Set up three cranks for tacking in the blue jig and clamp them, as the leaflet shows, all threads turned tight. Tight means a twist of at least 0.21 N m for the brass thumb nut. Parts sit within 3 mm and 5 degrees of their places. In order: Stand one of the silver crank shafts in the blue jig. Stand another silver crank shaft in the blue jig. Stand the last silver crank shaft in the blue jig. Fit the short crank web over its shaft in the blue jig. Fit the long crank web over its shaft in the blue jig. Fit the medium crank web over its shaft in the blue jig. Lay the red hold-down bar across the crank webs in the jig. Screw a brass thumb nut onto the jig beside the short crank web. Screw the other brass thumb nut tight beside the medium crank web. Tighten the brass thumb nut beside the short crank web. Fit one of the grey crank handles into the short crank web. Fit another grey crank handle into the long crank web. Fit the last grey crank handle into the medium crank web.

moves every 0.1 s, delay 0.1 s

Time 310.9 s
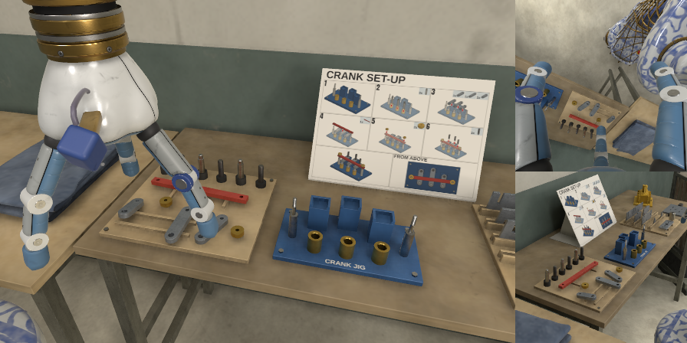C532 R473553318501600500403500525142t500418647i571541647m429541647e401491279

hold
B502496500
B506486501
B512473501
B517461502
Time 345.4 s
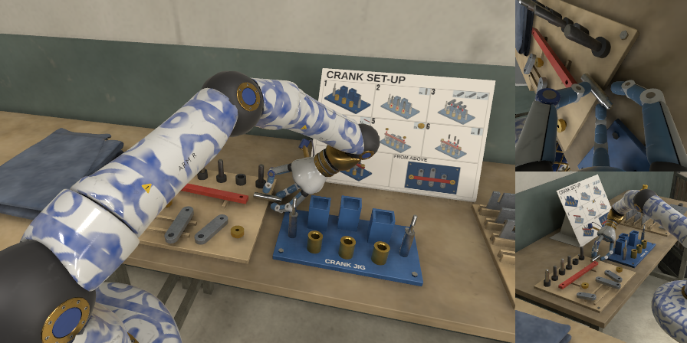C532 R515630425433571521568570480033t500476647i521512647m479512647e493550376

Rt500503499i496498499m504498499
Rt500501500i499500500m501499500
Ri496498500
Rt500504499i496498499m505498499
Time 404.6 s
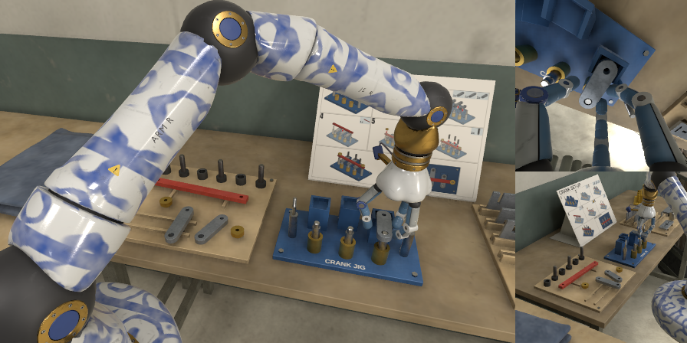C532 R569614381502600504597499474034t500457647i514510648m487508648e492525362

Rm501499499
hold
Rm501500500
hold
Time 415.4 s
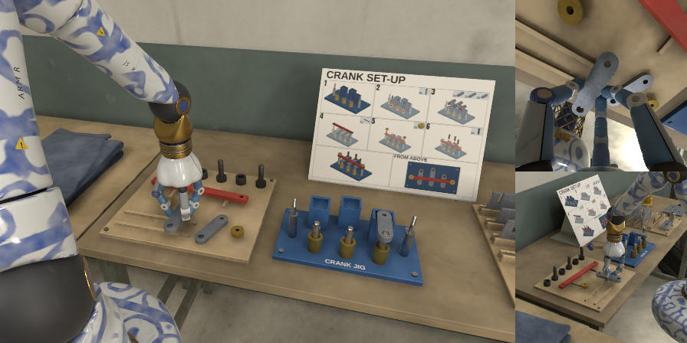C532 R466619399500600500597500477019t500464649i509504647m493504646e433501350

R522455497
R536462495
R548473495e514499501
R555486494
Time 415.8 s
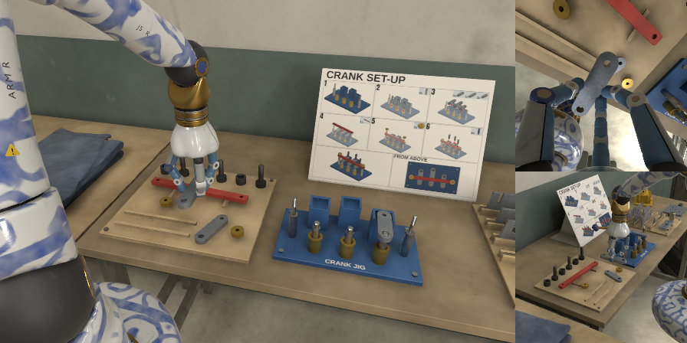C532 R477602398500600500597500477019t500464649i509503647m493504646e438496341

R558494493500499500500
R559499492
R558500492
R558500493
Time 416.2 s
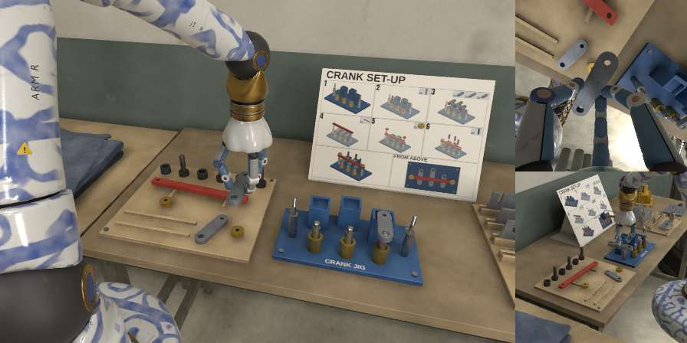C532 R502600395499600500598501478019t500464649i509503647m493504646e446498348

R558500493
R559500492
R558500492501499500500
R558501492
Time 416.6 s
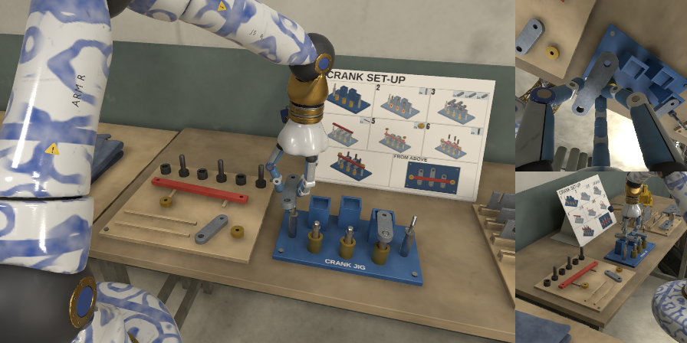C532 R528600393499600500598501478019t500464649i509503647m493504646e459505358

R557504493
R551510493
R542516494e532526509
R526518497
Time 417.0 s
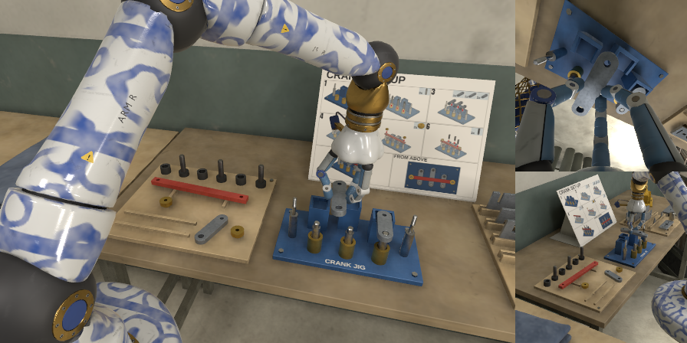C532 R551604391498600500598502479019t500464649i509503647m493504646e477515363

R511517499
R502509500
R499503500
hold
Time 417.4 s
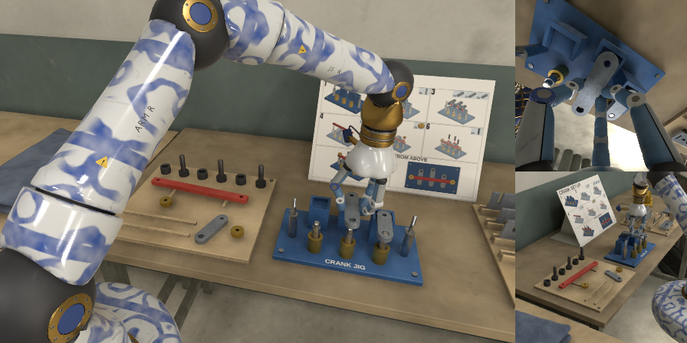C532 R556610390499600500598501479019t500464649i509503647m493504646e483522365

hold
R500498500
hold
R500498500
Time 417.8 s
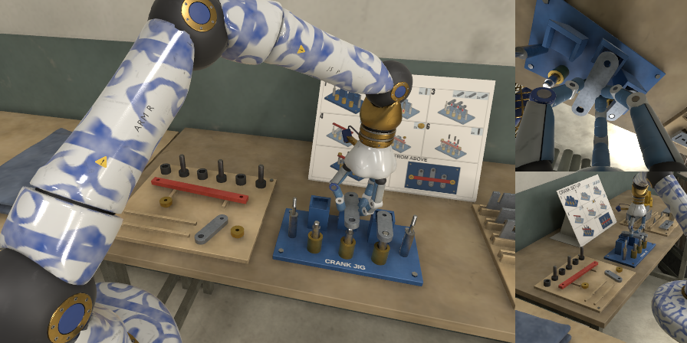C532 R556610390499600500598501479019t500464649i509503647m493504646e483521365

hold
R500498500
hold
hold
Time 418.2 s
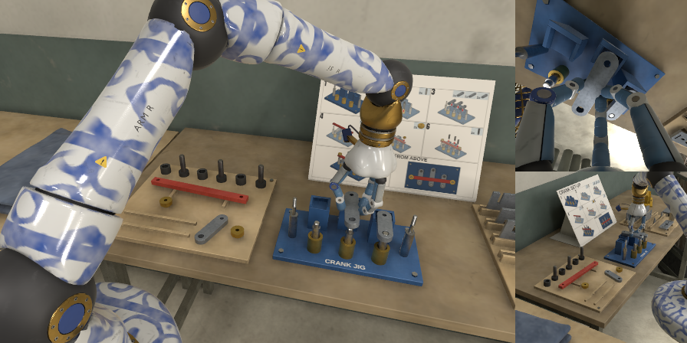C532 R556609390499600500598501479019t500464649i509503647m493504646e483521365

hold
hold
hold
hold
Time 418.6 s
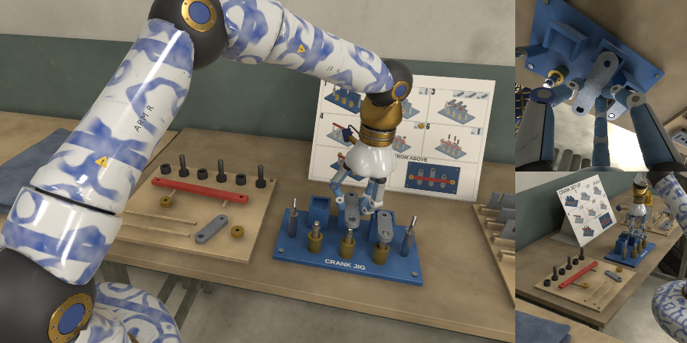C532 R556609390499600500598501479019t500464649i509503647m493504646e483521365

hold
hold
R500501498501501501500
R500502498502502501500
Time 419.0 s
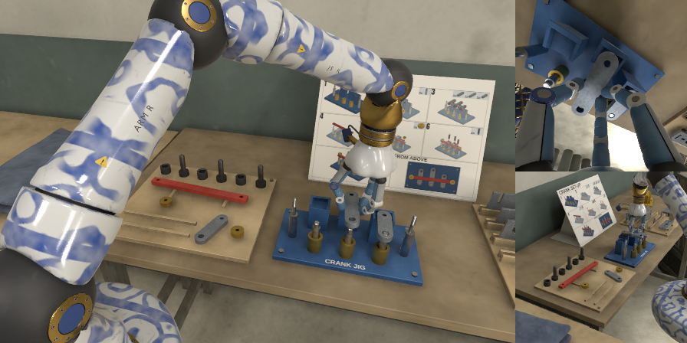C532 R556609390499600500598501479019t500464649i509503647m493504646e483521365

R500502498503502501500
R500502498503502501500
R500503499
R500504500
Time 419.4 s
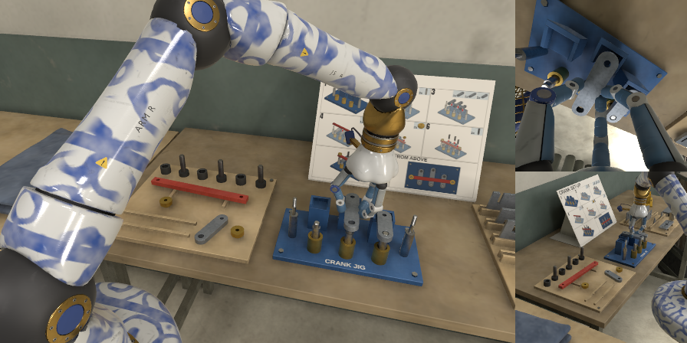C532 R556611390498600504597503476019t500464649i509503647m493504646e484521364

R499504500
R499504500
R500504500
R500504500
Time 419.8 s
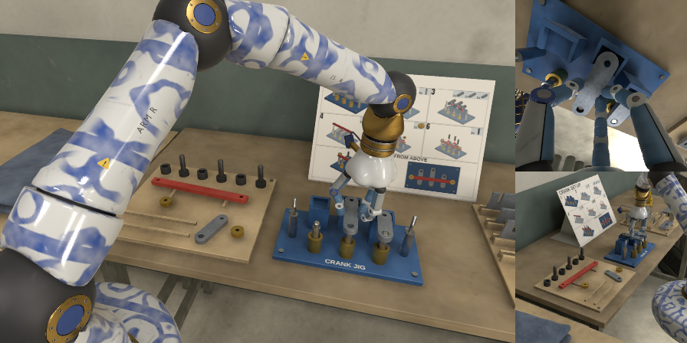C532 R556613390498600504597503476019t500464649i509503647m493504646e484521365

R500504500
R500503500
R500499500
Ri497501500m500501501
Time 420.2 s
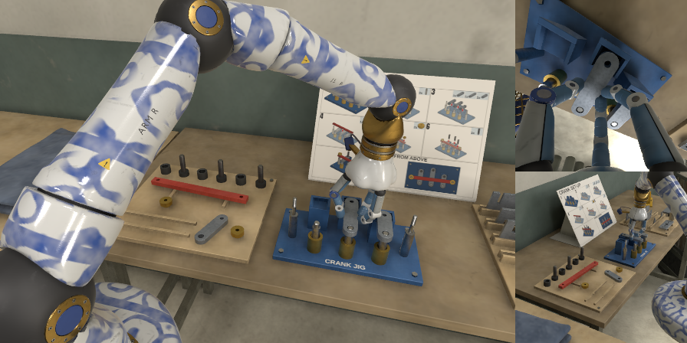C532 R556614390497600504597504476019t500464649i509503647m493504646e485522365

Ri496501499
Ri494501498
Ri494498497m500497499
Ri494495496m501495498
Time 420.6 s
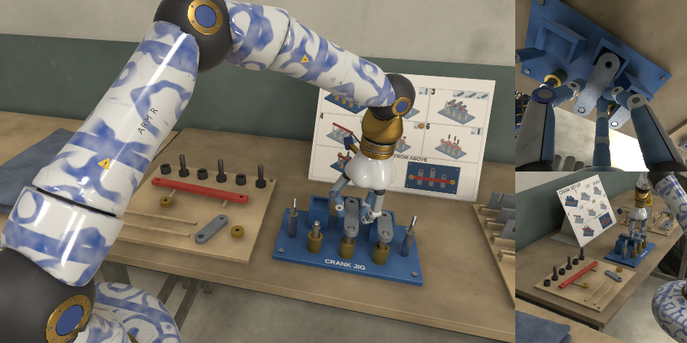C532 R556614390497600504597503476019t500466649i507507647m493507648e484522365

Ri498495498m501492497
Ri501497500m501497499
Ri502496500m501496499
Ri502495499m502495498
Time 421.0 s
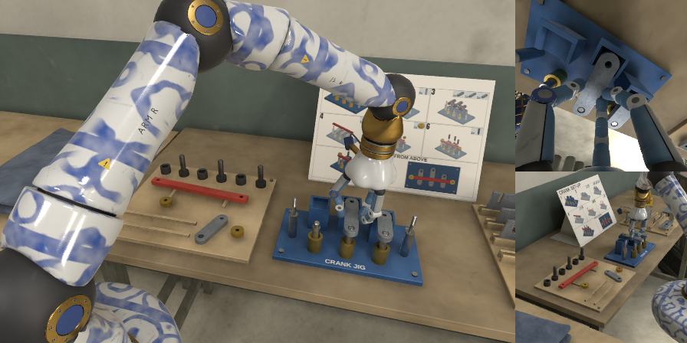C532 R556614390497600504597503476019t500466649i507506647m492506647e484522365

Ri502493499m502493498
Rt500504499i503495499m500494498
R500499500t500490500i506498500m494499500
Ri506499500
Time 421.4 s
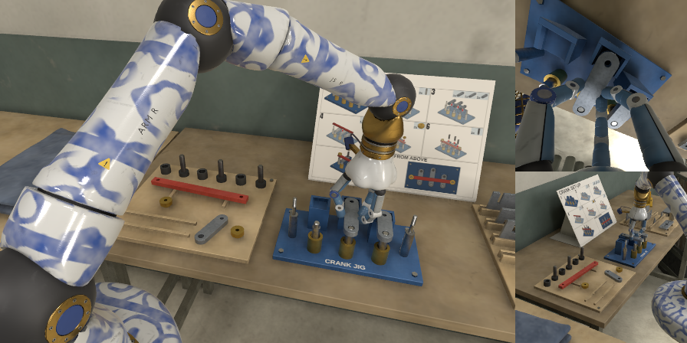C532 R556614390498600504597503476020t500464649i508504647m493505647e484522365

Rt500491499i504502500m496502500
Rt500492499i502506500m497505500
R500501500t500497500i501507500m497506500
Rt500501499i502504500m497503500
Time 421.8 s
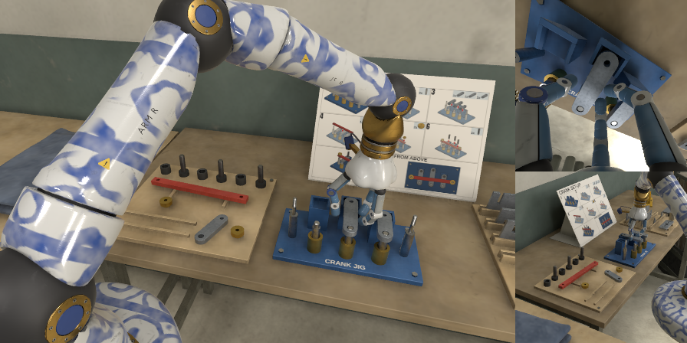C532 R556614390498600504597503476035t500452648i513507647m488507647e484522365

R500500500t500504499i502501500
Ri501499500
Rt500502499i501499500
hold
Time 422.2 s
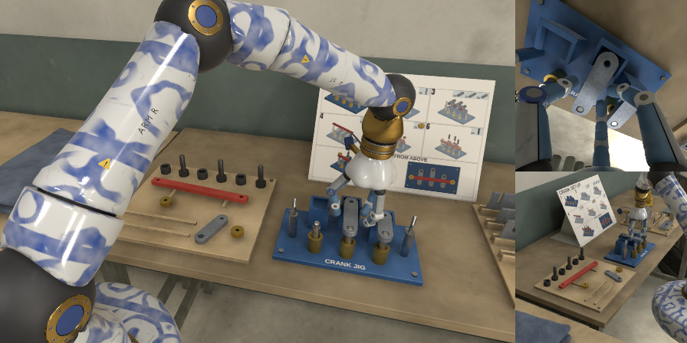C532 R556614390498600504597503476037t500456647i515510647m485509647e484522365

hold
hold
hold
hold
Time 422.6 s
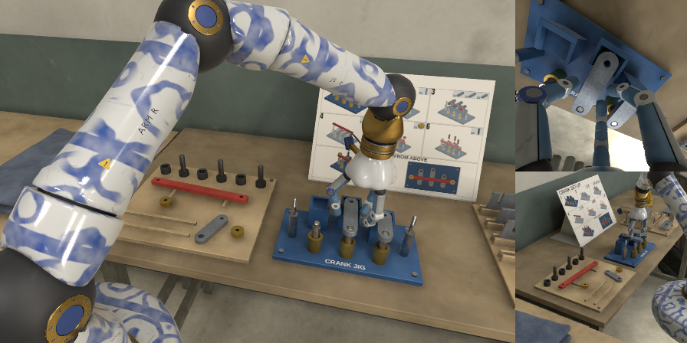C532 R556614390498600504597503476036t500457647i515509647m485509647e484522365

R500501500
Rm500499500
hold
hold
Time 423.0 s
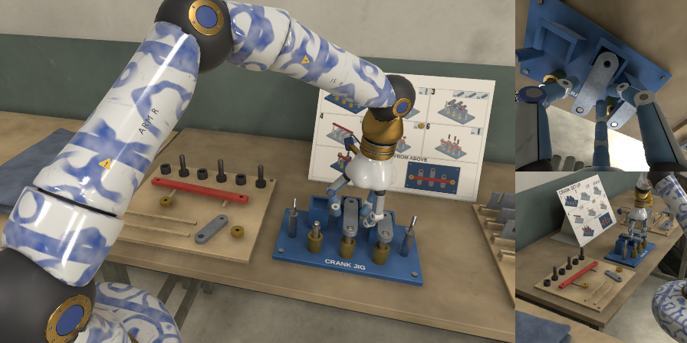C532 R556614390498600504597503476036t500457647i515509647m485509647e484522365

hold
hold
hold
hold
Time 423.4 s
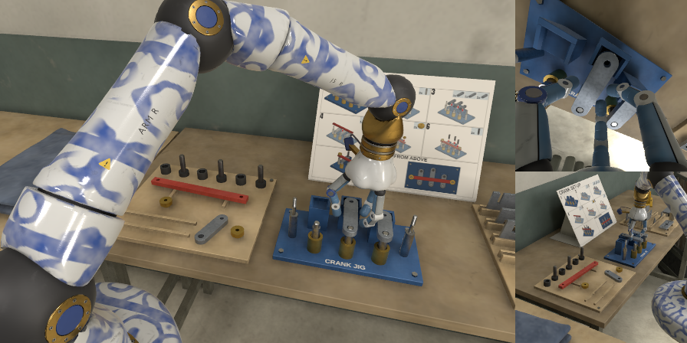C532 R556614390498600504597503476036t500457647i515509647m485508647e484522365

hold
R500491500
R499482500
R497476500
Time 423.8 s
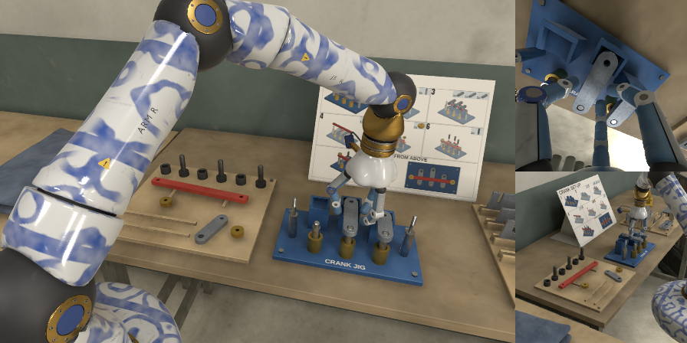C532 R556612390498600504597503476036t500457647i515509647m485508647e484522365

R491475501500497501500
R474477504500486501500
R458482507501474500500
R451489509501464500500
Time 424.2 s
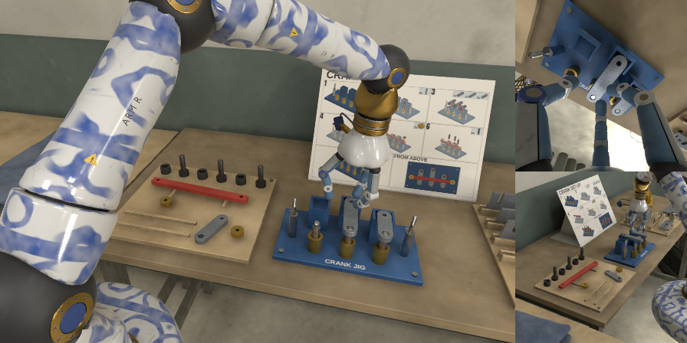C532 R548602391497600504599504489036t500457647i515509647m485508647e479515361

R453495509500459500500
R457498508500457500500
R460499507501457500500
R462499506501458501500
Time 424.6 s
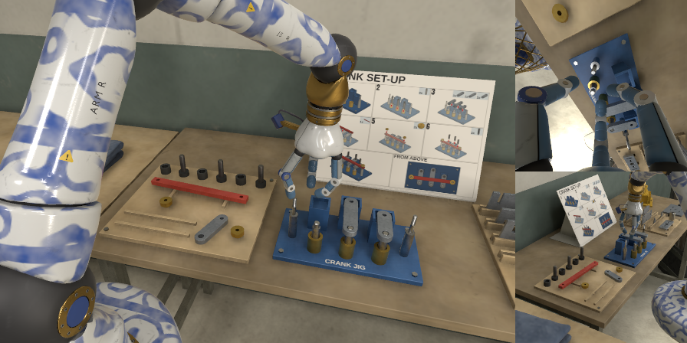C532 R528600394496600503588502548036t500457647i515509647m485508647e468505354

R464500506501458501500
R465500507501458500500e486491490
R465500506501458500500
R465499506501458499500
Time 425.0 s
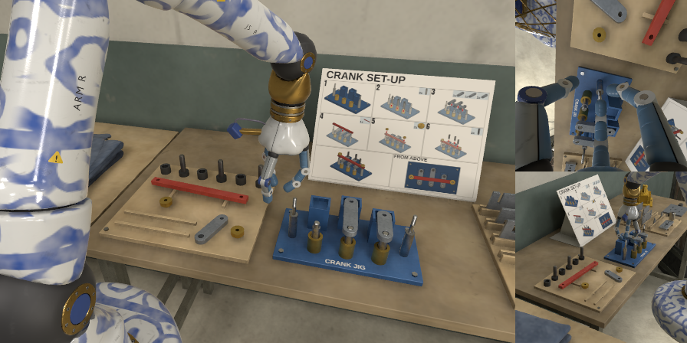C532 R513600396495600501543501590036t500457647i515509647m485508647e462500348

R465499506501458499500
R463500507500458499500
R462501507500458499500
R462504507501458500500
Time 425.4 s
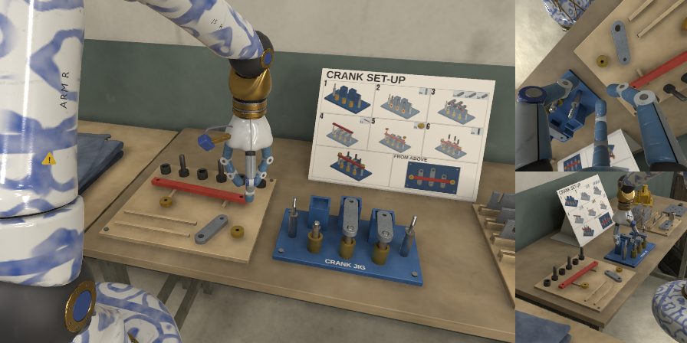C532 R497600398497600500481500598036t500457647i515509647m485508647e458496342

R461510507501458500500
R461523506501459499500
R464534506501462499500
R475539504501475499500
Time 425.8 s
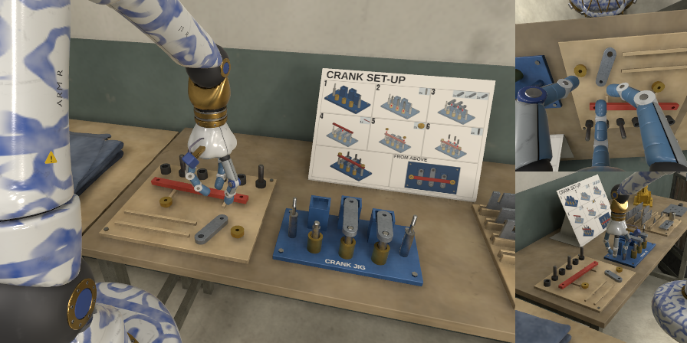C532 R480607400499600500427499569036t500457647i515509647m485508647e454495340

R487539502501488500500
R494530500
R498520500
R500510500500500500500
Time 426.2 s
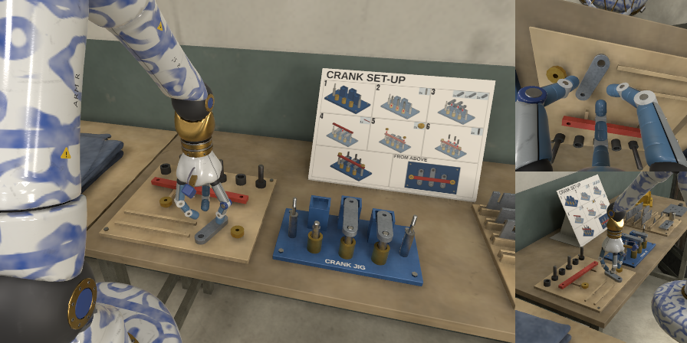C532 R475621401499600500416499555036t500457647i515509647m485508647e455499348

hold
hold
hold
hold
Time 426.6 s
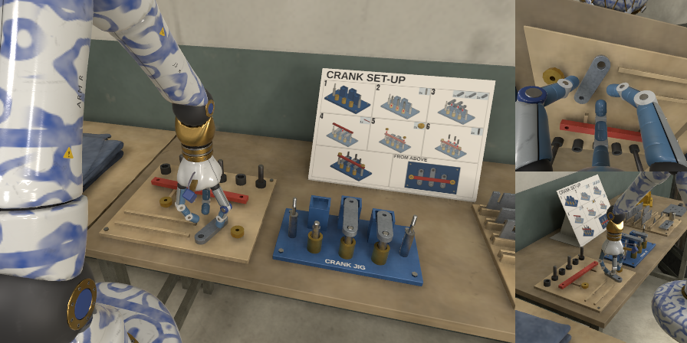C532 R475623401499600500416499555036t500457647i515509647m485508647e455500350

hold
hold
hold
hold
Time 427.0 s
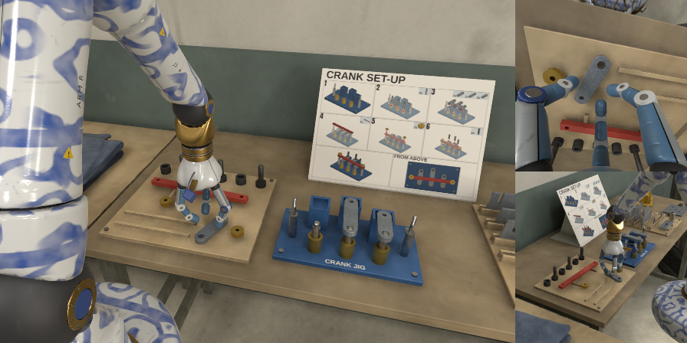C532 R475623401499600500416499555036t500457647i515509647m485508647e455500350

hold
hold
R500507499500501500500
R501513498500502499500
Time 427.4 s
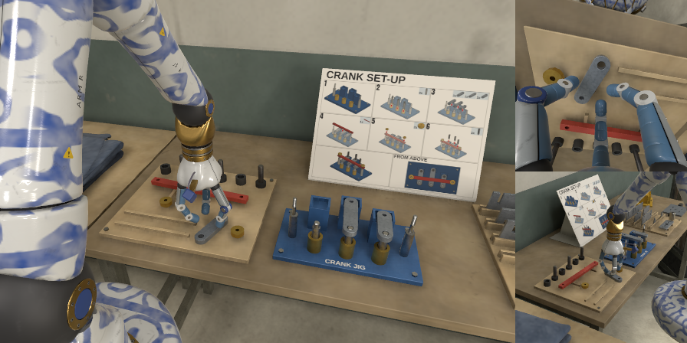C532 R475623401499600500417499555036t500457647i515509647m485508647e455500350

R501514499
R500511500
R500506500
hold
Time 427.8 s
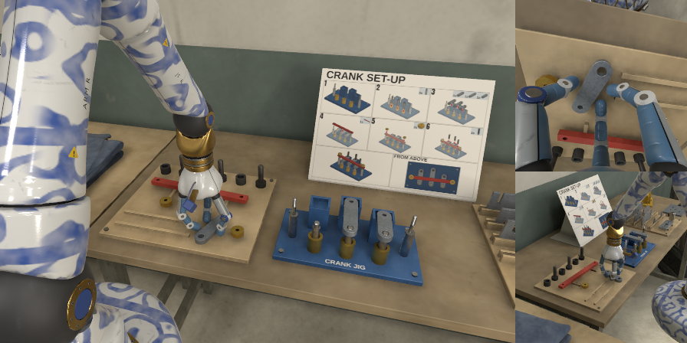C532 R475629401500600500417500556036t500457647i515509647m485508647e456502354

hold
hold
Rt500510500i496497500m504498500
Rt500509500
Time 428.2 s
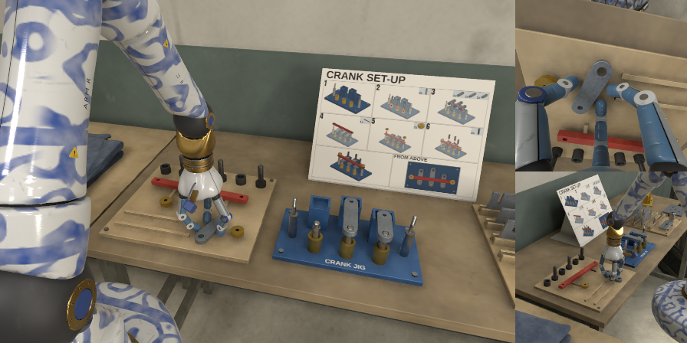C532 R475629401500600500417500556036t500457647i515509647m485508647e456502354

Rt500509500i496497500m504498500
Rt500509500i496498500m504498500
Rt500508500i496498500m504498500
Rt500509500i496497500m504497500
